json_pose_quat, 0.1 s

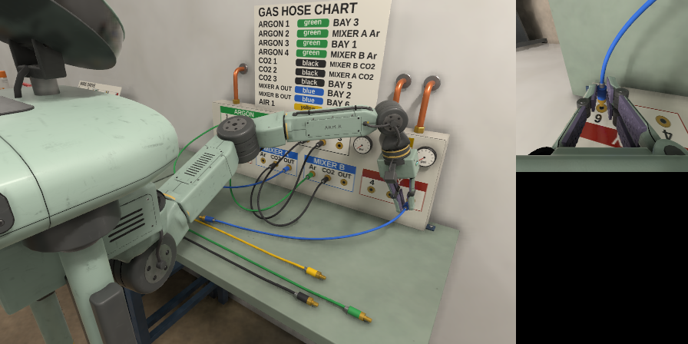R 810 -328 99, 22 -25 -94, 0 97 -26, 15. Base. Camera -8 -458 519, 73 55 -41, 60 -80 -1
{"arm": {"position": [0.810, -0.328, 0.099], "rotation": [0.109, -0.017, 0.986, -0.129], "gripper": 0.015}, "base": [0.000, 0.000, 0.000]}

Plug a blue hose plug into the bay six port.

{"arm": {"position": [0.816, -0.329, 0.099], "rotation": [0.110, -0.021, 0.985, -0.128], "gripper": 0.000}}
